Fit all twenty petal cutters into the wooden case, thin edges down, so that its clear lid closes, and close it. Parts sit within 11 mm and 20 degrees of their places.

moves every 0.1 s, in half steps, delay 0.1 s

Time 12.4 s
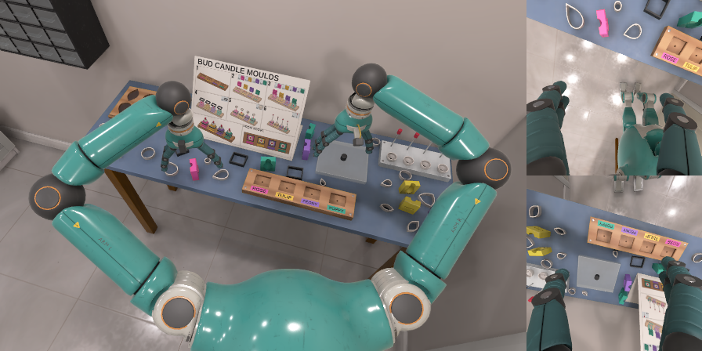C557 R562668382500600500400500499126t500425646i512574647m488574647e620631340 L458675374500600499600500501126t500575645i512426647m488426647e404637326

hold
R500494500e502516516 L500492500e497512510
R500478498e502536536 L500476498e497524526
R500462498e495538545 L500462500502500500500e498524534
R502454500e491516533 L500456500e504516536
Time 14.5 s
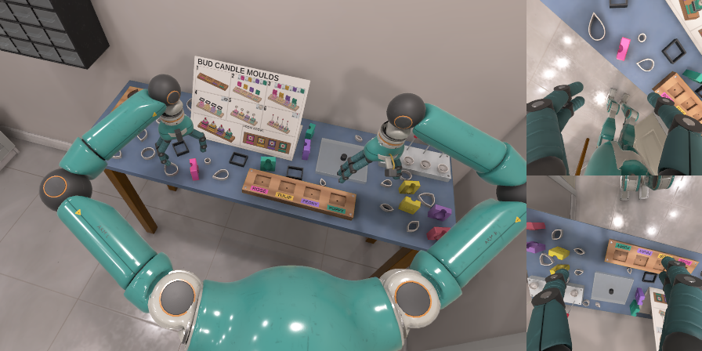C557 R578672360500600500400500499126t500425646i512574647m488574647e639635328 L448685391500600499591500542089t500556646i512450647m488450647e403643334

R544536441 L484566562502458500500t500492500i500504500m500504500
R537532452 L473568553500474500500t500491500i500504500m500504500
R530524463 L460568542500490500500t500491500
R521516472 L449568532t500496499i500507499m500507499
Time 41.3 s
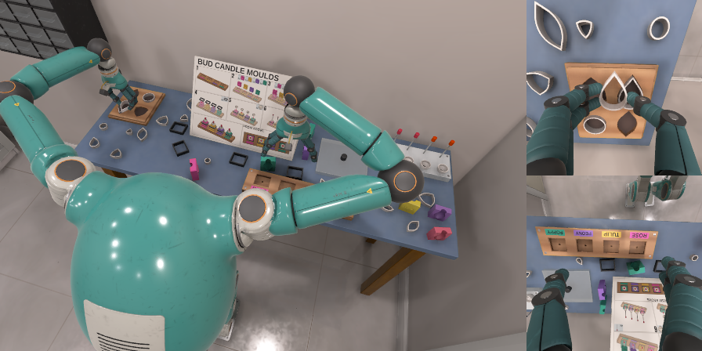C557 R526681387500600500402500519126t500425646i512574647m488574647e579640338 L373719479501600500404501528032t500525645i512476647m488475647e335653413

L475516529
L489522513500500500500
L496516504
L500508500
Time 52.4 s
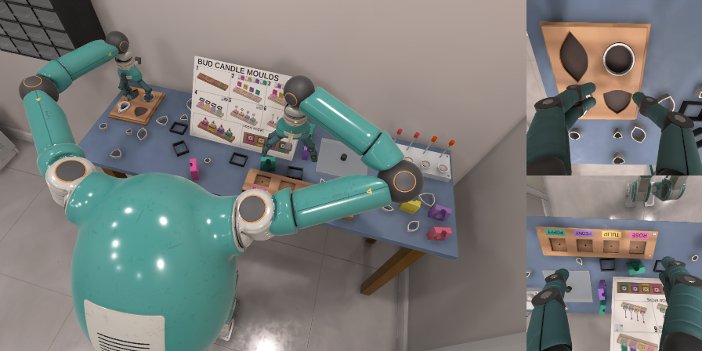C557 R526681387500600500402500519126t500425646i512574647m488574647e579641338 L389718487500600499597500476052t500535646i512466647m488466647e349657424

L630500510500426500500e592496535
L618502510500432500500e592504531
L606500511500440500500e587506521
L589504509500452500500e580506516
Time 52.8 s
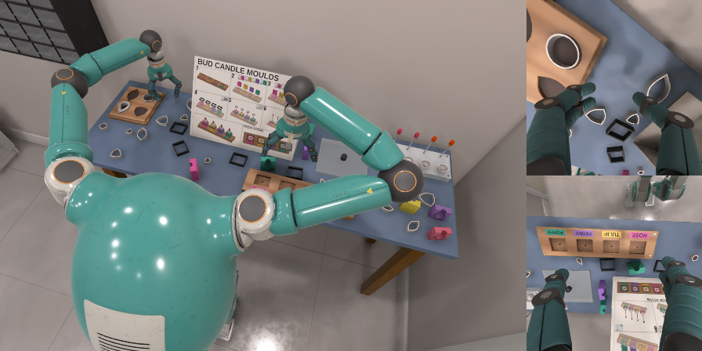C557 R526681387500600500402500519126t500425646i512574647m488574647e579640338 L416718489500600499596500529052t500535646i512466647m488466647e369657432

L573506506502466498500
L559512504502480498500
L535520504500490500500
L516522502
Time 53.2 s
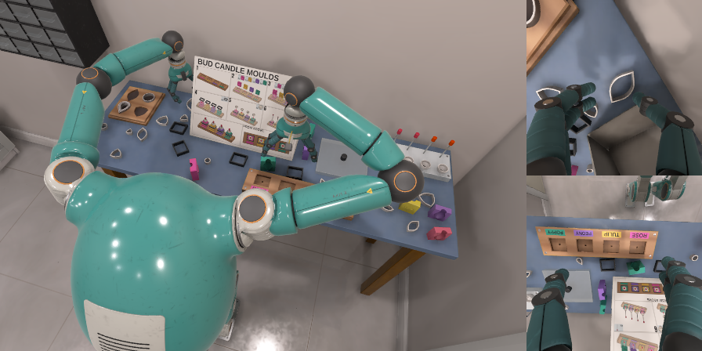C557 R526681387500600500402500519126t500425646i512574647m488574647e579640338 L433720491501600499585500553052t500535646i512466647m488466647e383658435

L504518502
L500508500
L500504500
hold
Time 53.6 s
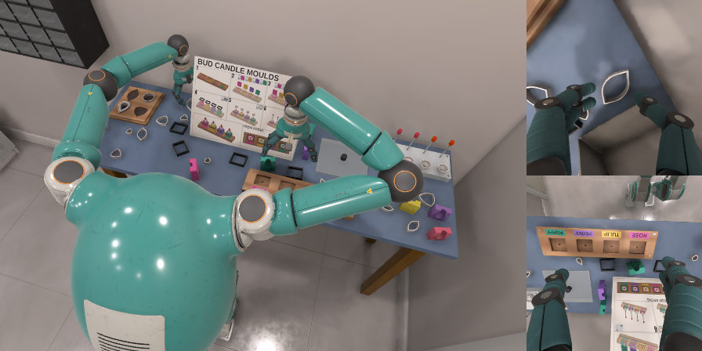C557 R526681387500600500402500519126t500425646i512574647m488574647e579640338 L435723491501600499584500555052t500535646i512466647m488466647e386660435

hold
hold
L500504502
L502510502
L502516502
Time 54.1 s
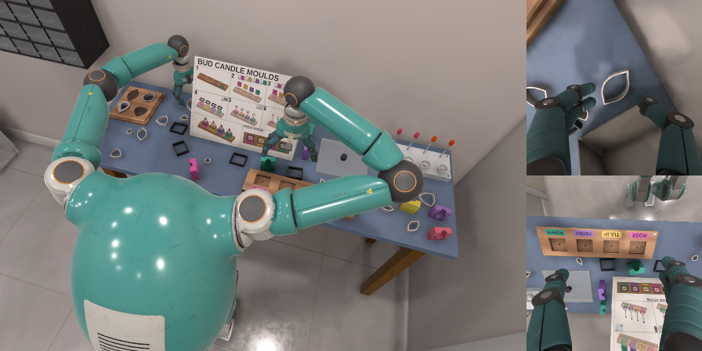C557 R526681387500600500402500519126t500425646i512574647m488574647e579640338 L435724491501600499584500555052t500535646i512466647m488466647e386661435

L502520502
L502520502
L502520500
L500516500
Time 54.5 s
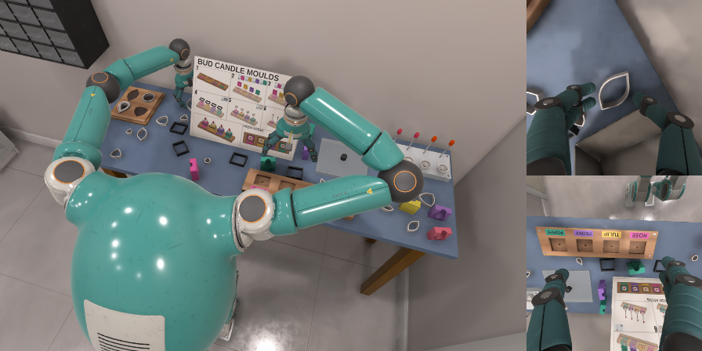C557 R526681387500600500402500519126t500425646i512574647m488574647e579640338 L435728492501600499584500555052t500535646i512466647m488466647e387663435

L500512500
hold
hold
hold
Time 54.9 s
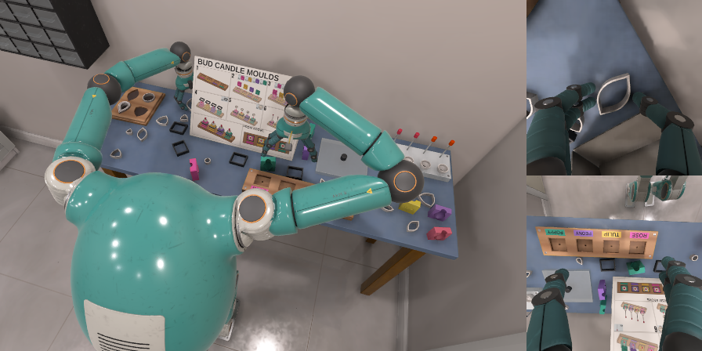C557 R526681387500600500402500519126t500425646i512574647m488574647e579640338 L435730492501600499584500555052t500535646i512466647m488466647e387664435

Lt500495500i500505500m500505500
hold
Lt500495500i500505500m500505500
Lt500495500i500505500m500505500
Lt500495500i500505500m500505500
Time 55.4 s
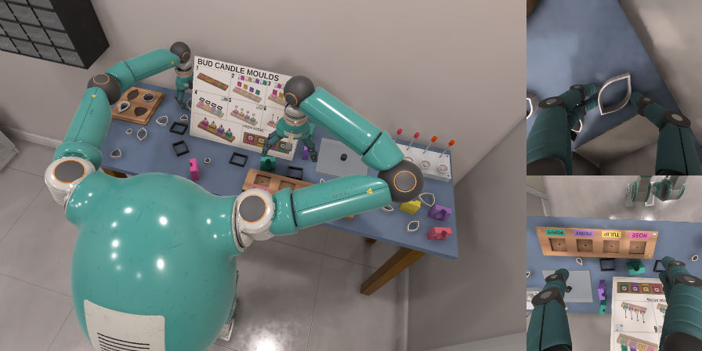C557 R526681387500600500402500519126t500425646i512574647m488574647e579640338 L435730492501600499584500555043t500531646i512471647m488470647e387664435

Lt500500499i500505500m500500499
Lt500501500i500505500
Lt500496499i500502499m500503499
Lt500491499i500503499m500506500
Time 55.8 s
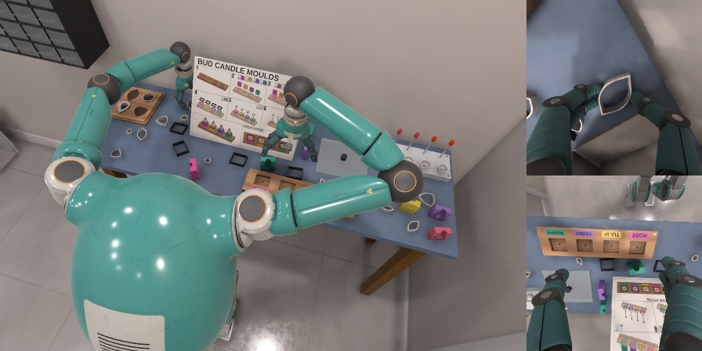C557 R526681387500600500402500519126t500425646i512574647m488574647e579640338 L435730492501600499584500555041t500531646i512475647m488470646e387664435

Lt500487497i500505498m500508499
Lt500489497i500506498
Li500507498m500508498
Lt500491498
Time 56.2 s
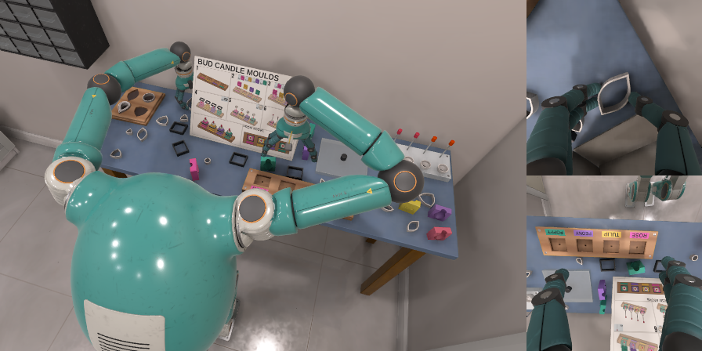C557 R526681387500600500402500519126t500425646i512574647m488574647e579640338 L435730492501600499584500555038t500528645i512474647m488471647e387664435

hold
hold
L498480500
L494460501
L478454502500502500500
